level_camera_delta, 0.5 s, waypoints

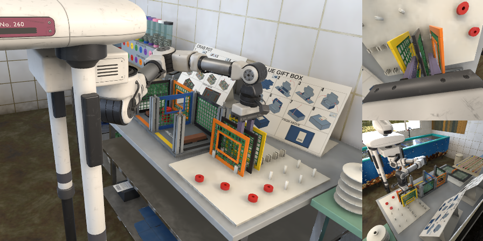R 248 476 969, 0 100 0, -83 0 -56, 29. Base. Camera 1405, 3 41 91, 100 -6 0

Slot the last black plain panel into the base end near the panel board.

R500500500500500500471
